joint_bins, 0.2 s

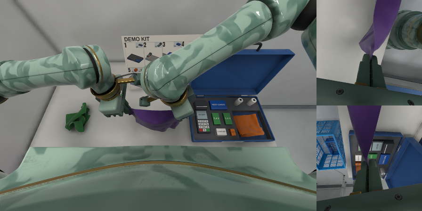R joints 101 10 -108 127 129 -117 48, 278 -89 285, 12 -38 -92, 95 31 0, 2. L joints 66 41 -75 139 112 -116 43, 279 108 276, 1 -16 -99, -100 -1 -1, 2. Torso joints 451. Base. Head 0 63. Camera 96 0 668, 45 0 -89, 0 -100 0

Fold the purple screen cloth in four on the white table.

132 126 123 120 136 137 143 10 136 125 122 127 135 122 137 0 128 128 128 128 128 128
